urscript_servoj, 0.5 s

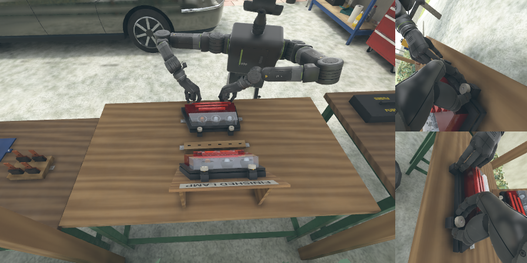R joints 103 88 -91 121 116 -56 -60, 407 -297 48, 25 1 -97, 16 99 6, 30, tips 15 24 124, 24 69 125, 6 70 125, -10 40 66, -21 39 60. L joints 115 18 -103 117 83 -36 3, 370 -109 47, 23 -9 -97, 15 99 -5, 15, tips 20 -31 124, 23 -64 126, 6 -58 124, -10 -43 56, -22 -42 51. Torso joints 176. Base. Camera 1199 -88 783, -62 -14 -77, -21 98 -1
servoj([1.8044, 1.5427, -1.5955, 2.1124, 2.0198, -0.9822, -1.0478]) # right
rq_move(175) # right
set_thumb([0.015, 0.024, 0.124]) # right
set_index([0.024, 0.069, 0.125]) # right
set_middle([0.006, 0.070, 0.125]) # right
set_ring([-0.010, 0.040, 0.066]) # right
set_little([-0.021, 0.039, 0.060]) # right
servoj([2.0058, 0.3126, -1.8005, 2.0439, 1.4463, -0.6294, 0.0534]) # left
rq_move(215) # left
set_thumb([0.020, -0.031, 0.124]) # left
set_index([0.023, -0.064, 0.126]) # left
set_middle([0.006, -0.058, 0.124]) # left
set_ring([-0.010, -0.043, 0.056]) # left
set_little([-0.022, -0.042, 0.051]) # left
set_torso([0.176])
set_base([0.000, 0.000, 0.0000])

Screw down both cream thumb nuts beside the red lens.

servoj([1.8043, 1.5426, -1.5957, 2.1118, 2.0204, -0.9822, -1.0487]) # right
rq_move(176) # right
set_middle([0.006, 0.068, 0.125]) # right
set_ring([-0.010, 0.040, 0.065]) # right
servoj([2.0055, 0.3104, -1.7990, 2.0458, 1.4497, -0.6323, 0.0485]) # left
rq_move(192) # left
set_thumb([0.020, -0.026, 0.124]) # left
set_index([0.024, -0.070, 0.126]) # left
set_middle([0.006, -0.064, 0.125]) # left
set_ring([-0.011, -0.042, 0.056]) # left
set_little([-0.021, -0.042, 0.051]) # left
